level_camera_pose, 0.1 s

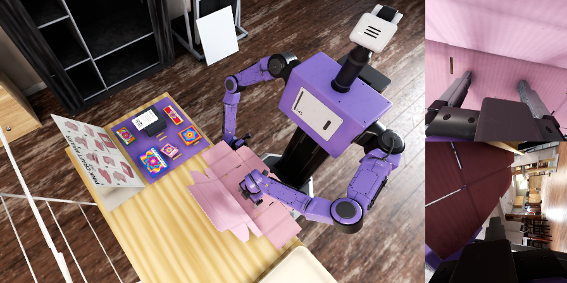R 246 1229 610, 63 -37 -68, 23 93 -30, 0. L 188 1186 381, 0 100 0, -61 0 79, 93. Base. Camera 2000, 2 87 50, 100 -2 0
R561807403563463432523593470000 L547796345500600500439500579093 B500500500

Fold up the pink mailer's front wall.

R560807402563463431523593471000 L547798345500600499439500579094
